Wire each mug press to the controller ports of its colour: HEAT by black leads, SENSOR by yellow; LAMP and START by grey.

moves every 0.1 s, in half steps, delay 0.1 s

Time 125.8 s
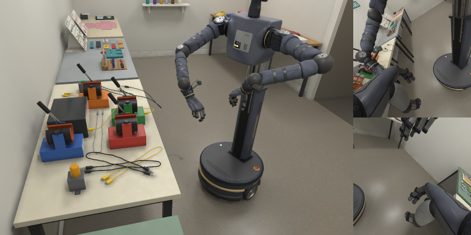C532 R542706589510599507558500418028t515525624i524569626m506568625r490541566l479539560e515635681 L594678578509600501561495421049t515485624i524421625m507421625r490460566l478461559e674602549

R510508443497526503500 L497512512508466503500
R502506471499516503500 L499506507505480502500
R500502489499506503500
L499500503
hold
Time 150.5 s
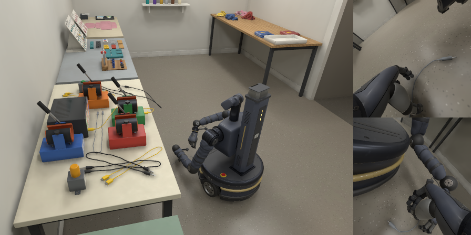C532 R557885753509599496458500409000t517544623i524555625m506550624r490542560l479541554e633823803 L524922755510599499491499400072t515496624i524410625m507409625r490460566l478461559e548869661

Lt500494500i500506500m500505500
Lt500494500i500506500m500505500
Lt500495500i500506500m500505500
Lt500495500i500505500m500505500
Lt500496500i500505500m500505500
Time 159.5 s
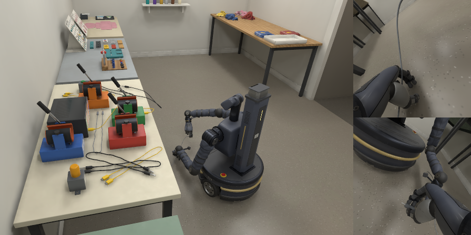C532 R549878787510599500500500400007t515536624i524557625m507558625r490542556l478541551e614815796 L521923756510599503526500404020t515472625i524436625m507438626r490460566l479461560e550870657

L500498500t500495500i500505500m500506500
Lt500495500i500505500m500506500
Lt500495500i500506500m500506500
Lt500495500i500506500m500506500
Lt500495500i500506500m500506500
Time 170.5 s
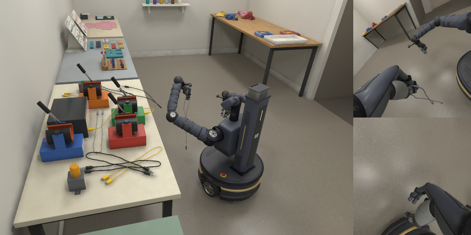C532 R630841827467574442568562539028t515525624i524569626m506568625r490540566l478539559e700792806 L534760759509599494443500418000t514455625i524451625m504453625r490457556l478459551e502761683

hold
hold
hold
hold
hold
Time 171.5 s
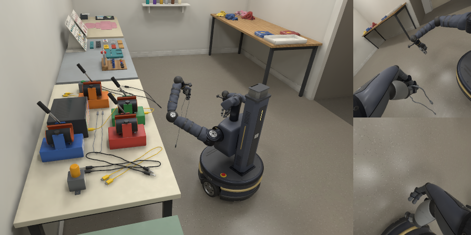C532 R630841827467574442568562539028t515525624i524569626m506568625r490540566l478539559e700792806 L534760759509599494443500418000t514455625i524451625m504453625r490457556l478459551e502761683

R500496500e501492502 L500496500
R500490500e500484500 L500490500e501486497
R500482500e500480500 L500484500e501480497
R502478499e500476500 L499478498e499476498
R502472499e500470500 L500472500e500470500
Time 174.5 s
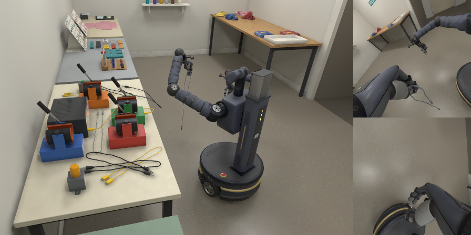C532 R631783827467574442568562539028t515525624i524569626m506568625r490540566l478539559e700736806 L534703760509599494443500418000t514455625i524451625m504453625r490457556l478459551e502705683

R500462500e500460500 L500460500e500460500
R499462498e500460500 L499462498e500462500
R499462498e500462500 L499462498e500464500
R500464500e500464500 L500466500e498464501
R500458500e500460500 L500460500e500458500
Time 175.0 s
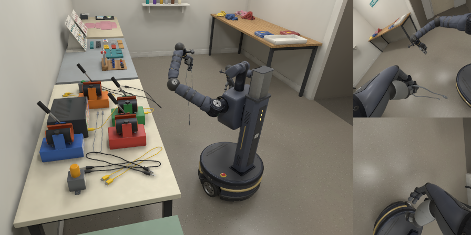C532 R630772827467574442568562539028t515525624i524569626m506568625r490540566l478539559e700724806 L534692759509599494443500418000t514455625i524451625m504453625r490457556l478459551e502693683

R500460500e500460500 L500458500e500458500
R502460499e500460500 L500458500e500458500
R500458500e500458500 L500458500e501458502
R500460500e500460500 L500460500e500460500
R500460500e500460500 L499458498e500460500
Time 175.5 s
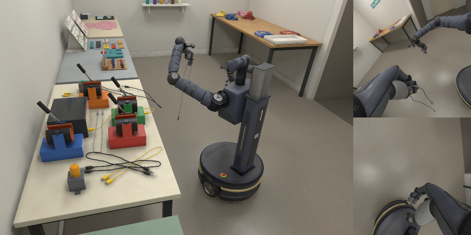C532 R630761827467574442568562539028t515525624i524569626m506568625r490540566l478539559e700713806 L534681759509599494443500418000t514455625i524451625m504453625r490457556l478459551e502681683

R500458500e500460500 L500458500e500460500
R500458500e500458500 L500460500e500460500
R500462500e500460500 L500462500e500462500
R500462500e500462500 L500462500e500462500
R500462500e500462500 L500460500e500460500
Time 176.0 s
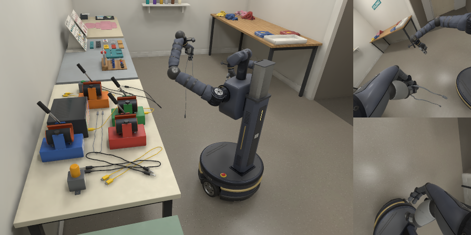C532 R630751827467574442568562539028t515525624i524569626m506568625r490540566l478539559e700704806 L533671759509599494443500418000t514455625i524451625m504453625r490457556l478459551e502673683

R500462500e500460500 L502462499e500460500
R500464500e500462500 L501464497e499464498
R500470500e500466500 L499470498e497468499
R500476500e500470500 L498476501e497472497
R499484498e500478500 L500484500e497480499
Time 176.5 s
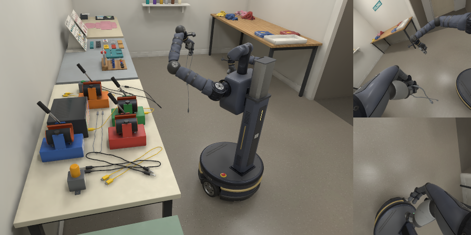C532 R630742827467574442568562539028t515525624i524569626m506568625r490540566l478539559e700694806 L534662759509599494443500418000t514455625i524451625m504453625r490457556l478459551e502663683

R501490497 L500492500e499488498
L500496500e500496500
hold
hold
hold
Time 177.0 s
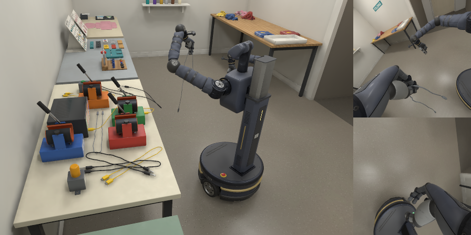C532 R631741827467574442568562539028t515525624i524569626m506568625r490540566l478539559e700691806 L533661759509599494443500418000t514455625i524451625m504453625r490457556l478459551e502660682

hold
R500494500 L500494500
R500488500e498490501 L500486500e501488502
R500480500e498480501 L502478499e500478500
R500474500e498472501 L501474497e499472498
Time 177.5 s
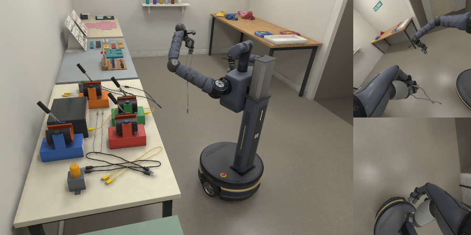C532 R631739827467574442568562539028t515525624i524569626m506568625r490540566l478539559e700690806 L533659760509599494443500418000t514455625i524451625m504453625r490457556l478459551e502659683

R500468500e500468500 L499468498e500468500
R500460500e500462500 L500462500e501462502
R500456500e500460500 L500456500e501458502
R500450500e500458500 L500450500e503454503
R500452500e500458500 L500452500e503456503
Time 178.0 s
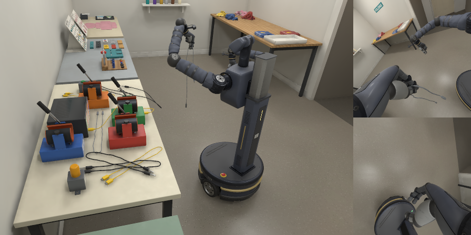C532 R631729827467574442568562539028t515525624i524569626m506568625r490540566l478539559e700681806 L533649759509599494443500418000t514455625i524451625m504453625r490457556l478459551e502650683

R500460500e500462500 L500458500e501460502
R500460500e500460500 L500458500e500460500
R499458498e500458500 L500458500e500458500
R499458498e500458500 L499458498e500458500
R502458499e500460500 L499458498e500458500
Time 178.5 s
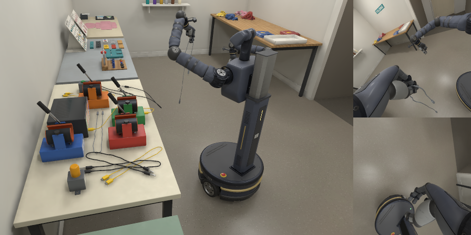C532 R630717827467574442568562539028t515525624i524569626m506568625r490540566l478539559e700670806 L534637760509599494443500418000t514455625i524451625m504453625r490457556l478459551e502638683

R500458500e500460500 L500458500e500458500
R500460500e500458500 L500460500e500458500
R500462500e500460500 L502462499e500460500
R500462500e500462500 L502462499e500462500
R500462500e500462500 L500460500e500462500
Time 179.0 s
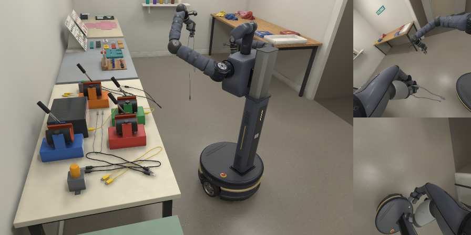C532 R630706827467574442568562539028t515525624i524569626m506568625r490540566l478539559e700659806 L534626759509599494443500418000t514455625i524451625m504453625r490457556l478459551e502627683

R500460500e500460500 L500460500e500462500
R500460500e500462500 L499462498e500462500
R500460500e500462500 L499462498e500462500
R500460500e500462500 L500460500e500460500
R499460498e500460500 L500458500e500458500
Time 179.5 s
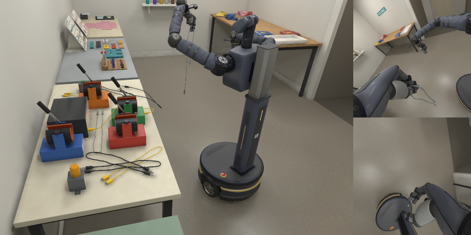C532 R630694827467574442568562539028t515525624i524569626m506568625r490540566l478539559e700646806 L534614759509599494443500418000t514455625i524451625m504453625r490457556l478459551e502615683

R499462498e500460500 L500460500e500460500
R500462500e500460500 L500462500e500462500
R500460500e500462500 L500460500e500462500
R500460500e500460500 L500460500e500460500
R502462499e500460500 L500460500e500460500
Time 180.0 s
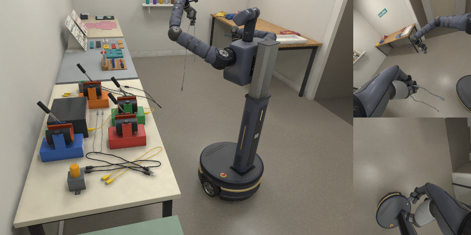C532 R630685827467574442568562539028t515525624i524569626m506568625r490540566l478539559e700638806 L534604760509599494443500418000t514455625i524451625m504453625r490457556l478459551e502606683

R502458499e500460500 L501458497e500460500
R500458500e500460500 L501458497e500460500
R500460500e500460500 L500462500e500460500
R500460500e500460500 L500462500e500460500
R500462500e500460500 L500460500e500460500
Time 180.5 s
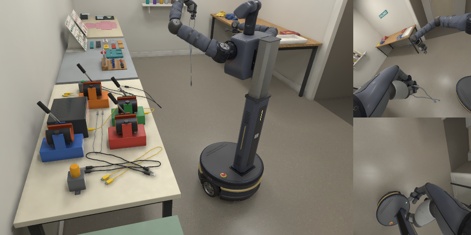C532 R631674827467574442568562539028t515525624i524569626m506568625r490540566l478539559e700627806 L534594759509599494443500418000t514455625i524451625m504453625r490457556l478459551e502595683

R499462498e500460500 L500460500e500460500
R499460498e500462500 L500460500e500460500
R500460500e500460500 L499460498e500460500
R500460500e500460500 L499460498e500460500
R500462500e500462500 L500462500e500462500
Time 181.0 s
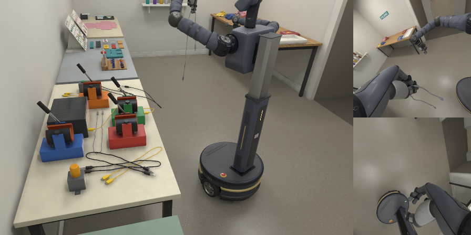C532 R631663827467574442568561539028t515525624i524569626m506568625r490540566l478539559e700616806 L534583759509599494443500418000t514455625i524451625m504453625r490457556l478459551e502585683

R500462500e500462500 L500462500e500462500
R500460500e500462500 L500462500e501462502
R500462500e500464500 L502462499e500464500
R500462500e500464500 L502462499e500462500
R502464499e500462500 L500462500e500462500
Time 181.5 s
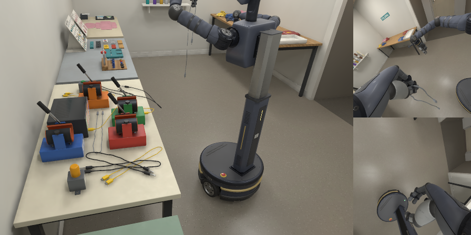C532 R630653827467574442568562539028t515525624i524569626m506568625r490540566l478539559e700606806 L534573759509599494443500418000t514455625i524451625m504453625r490457556l478459551e502574683

R502468499e500462500 L499466498e497464499
R499474498e500464500 L499474498e495470498
R499480498e500474500 L500482500e497478497
R500488500e500486500 L500488500e500486500
hold
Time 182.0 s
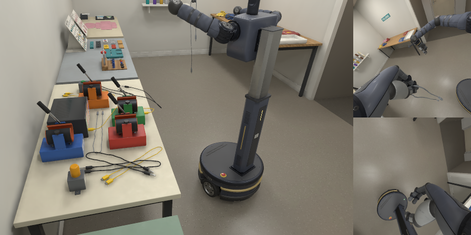C532 R631646827467574442568561539028t515525624i524569626m506568625r490540566l478539559e700596806 L534566759509599494443500418000t514455625i524451625m504453625r490457556l478459551e502566683

hold
hold
hold
hold
hold
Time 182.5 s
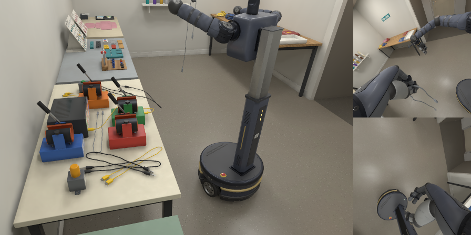C532 R631646827467574442568562539028t515525624i524569626m506568625r490540566l478539559e700596806 L534565759509599494443500418000t514455625i524451625m504453625r490457556l478459551e502565683

hold
hold
hold
hold
hold
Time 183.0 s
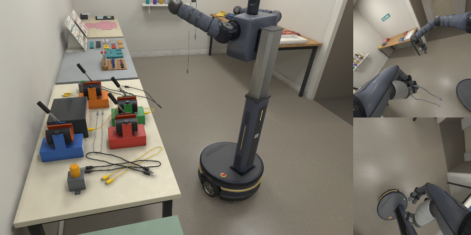C532 R631646827467574442568562539028t515525624i524569626m506568625r490540566l478539559e700596806 L534565759509599494443500418000t514455625i524451625m504453625r490457556l478459551e502565683

hold
hold
hold
hold
hold
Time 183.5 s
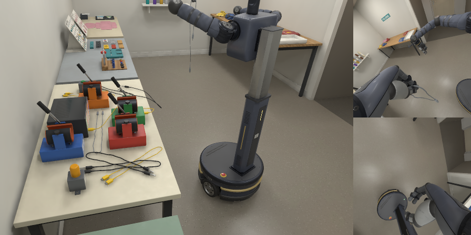C532 R631646827467574442568562539028t515525624i524569626m506568625r490540566l478539559e700596806 L534565759509599494443500418000t514455625i524451625m504453625r490457556l478459551e502565683

hold
hold
hold
hold
hold
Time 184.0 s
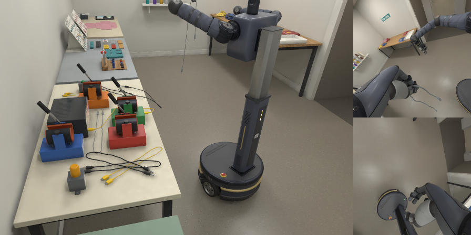C532 R631646827467574442568562539028t515525624i524569626m506568625r490540566l478539559e700596806 L534565759509599494443500418000t514455625i524451625m504453625r490457556l478459551e502565683

hold
hold
hold
hold
hold
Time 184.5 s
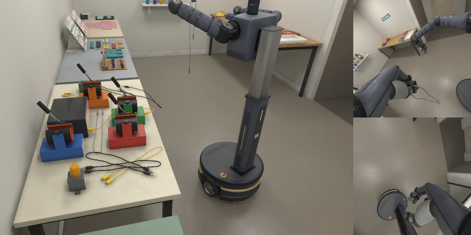C532 R631646827467574442568562539028t515525624i524569626m506568625r490540566l478539559e700596806 L534565759509599494443500418000t514455625i524451625m504453625r490457556l478459551e502565683

hold
hold
hold
hold
hold
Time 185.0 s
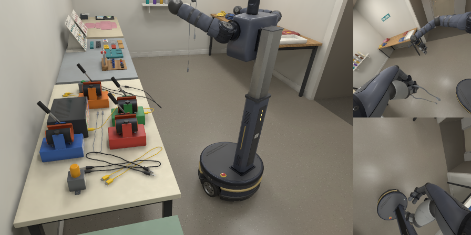C532 R631646827467574442568562539028t515525624i524569626m506568625r490540566l478539559e700596806 L534565759509599494443500418000t514455625i524451625m504453625r490457556l478459551e502565683

hold
hold
hold
B501500501
B504500506
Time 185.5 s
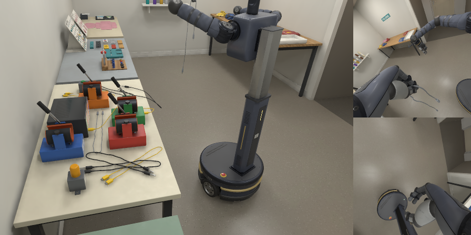C532 R631646827467574442568562539028t515525624i524569626m506568625r490540566l478539559e700596806 L534565759509599494443500418000t514455625i524451625m504453625r490457556l478459551e502565683

B509500514
B514500524
R494500501 L492502501 B520501533
R492500501 B525501541
B530501548
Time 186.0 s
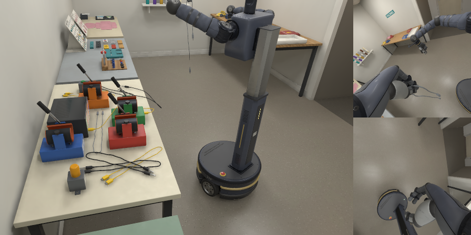C532 R611645833472574439564562546028t515525624i524569626m506568625r490540566l478539559e681596819 L521565756509599495451500413000t514455625i524451625m504453625r490457556l478459551e497565676

R496500500 B534502554
B539502562
L497500497 B542503567
B545503572
R495500498 B547503576
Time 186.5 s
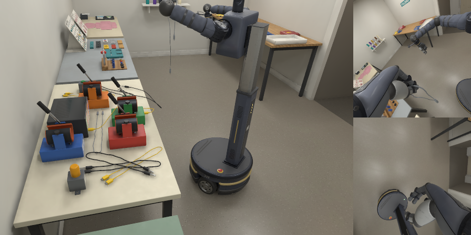C532 R566646839486574434553562558028t515525624i524569626m506568625r490540566l478539559e644596837 L495565745510599497470500404000t514455625i524451625m504453625r490457556l478459551e488565664

B550504578
B551504582
R498498496500498500500 B551504582
B551504580
R501498497 B550504580
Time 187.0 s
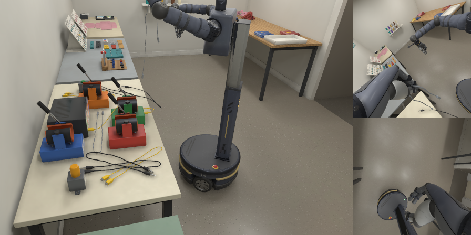C532 R501646831507574433533562571028t515525624i524569626m506568625r490540566l478539559e577596853 L462565719511599500500500400000t514455625i524451625m504453625r490457556l478459551e481565640

B549504578
B547504576
B545504571
B542503566
B539503559
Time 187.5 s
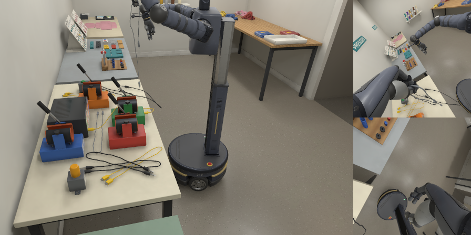C532 R445646805526574438511562578028t515525624i524569626m506568625r490540566l478539559e511596847 L439565687510599503529500404000t514455625i524451625m504453625r490457556l478459551e480565616

B535502554
R505498502 B530502547
B525502539
L505498502 B519502531
R505498502500502500500 B514501522
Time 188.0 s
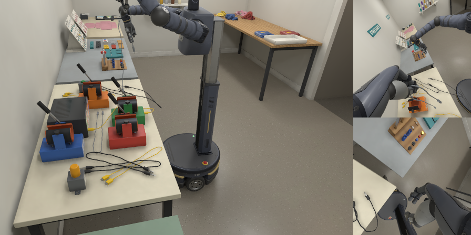C532 R414646780537574444496562579028t515525624i524569626m506568625r490540566l478539559e468596833 L430566663510599505546500411000t514455625i524451625m504453625r490457556l478459551e483565601

L504498505 B509501514
R505500507 L503498507 B504501507
hold
hold
R502498499
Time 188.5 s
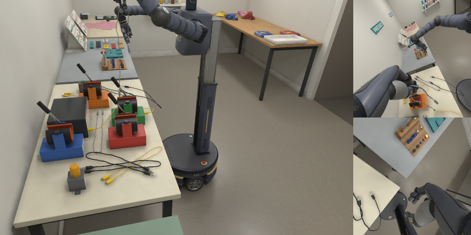C532 R410646777538574445495562579028t515525624i524569626m506568625r490540566l478539559e459596829 L428566660509599505549500413000t514455625i524451625m504453625r490457556l478459551e483565598

hold
hold
hold
hold
hold
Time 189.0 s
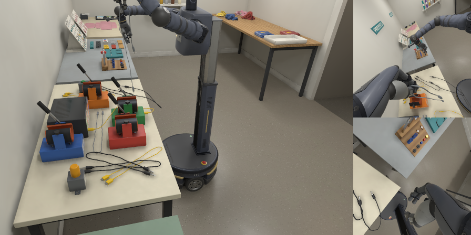C532 R409646776538574445495562579028t515525624i524569626m506568625r490540566l478539559e458596829 L428566659509599505549500413000t514455625i524451625m504453625r490457556l478459551e484565597

hold
B500500500
hold
hold
hold
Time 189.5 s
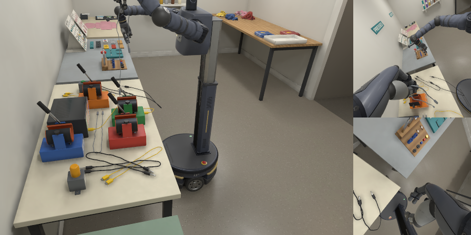C532 R409646776538574445494562579028t515525624i524569626m506568625r490540566l478539559e458596829 L429565659509599505549500413000t514455625i524451625m504453625r490457556l478459551e484565597

hold
hold
hold
hold
hold
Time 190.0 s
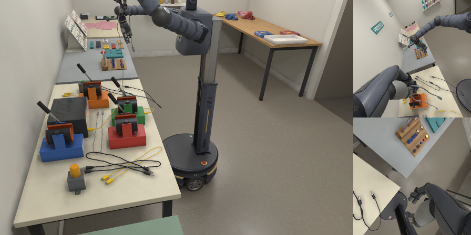C532 R409646776538574445494562579028t515525624i524569626m506568625r490540566l478539559e458596829 L429565659509599505549500413000t514455625i524451625m504453625r490457556l478459551e484565597

hold
hold
hold
hold
hold
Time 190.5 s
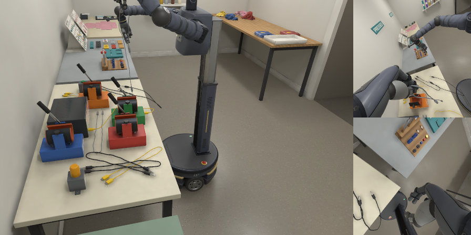C532 R409646776538574445494562579028t515525624i524569626m506568625r490540566l478539559e458596829 L429565659509599505549500413000t514455625i524451625m504453625r490457556l478459551e484565597

hold
hold
hold
hold
hold
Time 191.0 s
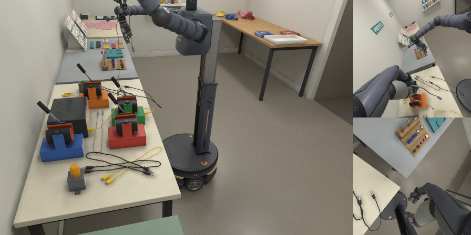C532 R409646776538574445494562579028t515525624i524569626m506568625r490540566l478539559e458596829 L429565659509599505549500413000t514455625i524451625m504453625r490457556l478459551e484565597

hold
hold
hold
hold
hold
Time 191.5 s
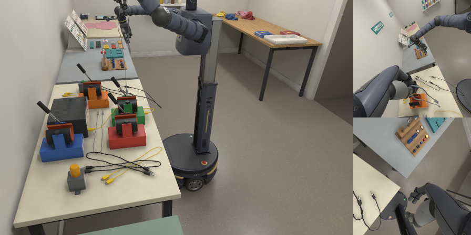C532 R409646776538574445494562579028t515525624i524569626m506568625r490540566l478539559e458596829 L429565659509599505549500413000t514455625i524451625m504453625r490457556l478459551e484565597

hold
hold
hold
hold
hold
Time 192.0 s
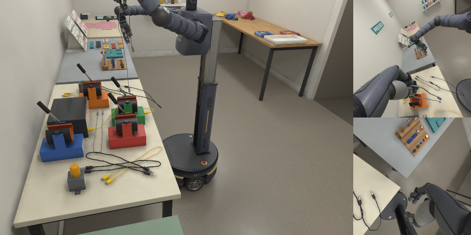C532 R409646776538574445494562579028t515525624i524569626m506568625r490540566l478539559e458596829 L429565659509599505549500413000t514455625i524451625m504453625r490457556l478459551e484565597

hold
L510516502
L519534505
L526546504
L528550505
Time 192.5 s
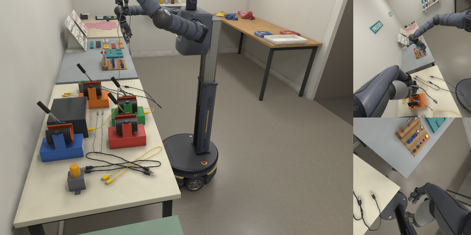C532 R409646776539574445495562579028t515525624i524569626m506568625r490540566l478539559e458596829 L431570660509599505549500413000t514455625i524451625m504453625r490457556l478459551e485567595

L526554509
L522554515
L511550526e510516487
L502546534e506496498
L495544539e503484503
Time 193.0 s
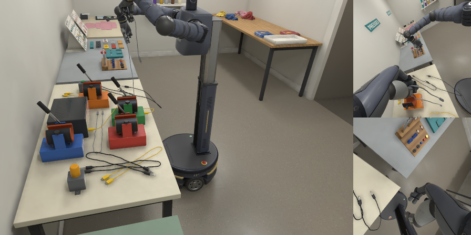C532 R409645776538574445494562579028t515525624i524569626m506568625r490540566l478539559e458596829 L436584664509599505549500413000t514455625i524451625m504453625r490457556l478459551e489574589

L493542540e501478508
L492542543e498476512
L492542541e497476512
L492542541e494474516
L493544540e493474518
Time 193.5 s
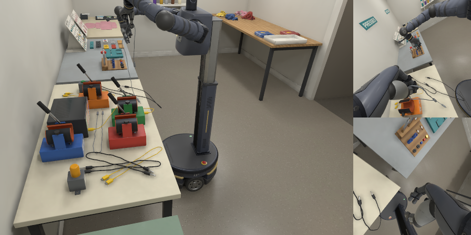C532 R409645776538574445494562579028t515525624i524569626m506568625r490540566l478539559e458596829 L434596675510599505549500413000t514455625i525451625m504453625r490457556l478459551e489568592

L493542540e490474522
L492542543e487474525
L492542541e486474528
L493542540e484476529
L493542540e481476532
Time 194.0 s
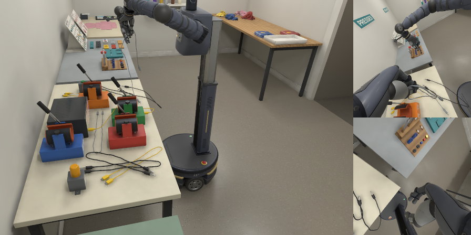C532 R409646776538574445494562579028t515525624i524569626m506568625r490540566l478539559e458596829 L432609688509599505549500413000t514455625i525451625m504453625r490457556l478459551e485560600

L493542540e480478535
L493536534e483482531
L496526526e487488525
L497514514e493494514
Le498498505
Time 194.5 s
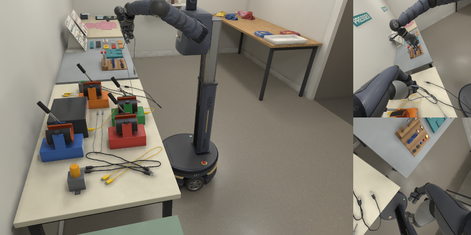C532 R409646776539574445494562579028t515525624i524569626m506568625r490540566l478539559e458596829 L430617695509599505549500413000t514455625i525451625m504453625r490457556l478459551e481556606

hold
hold
hold
hold
hold
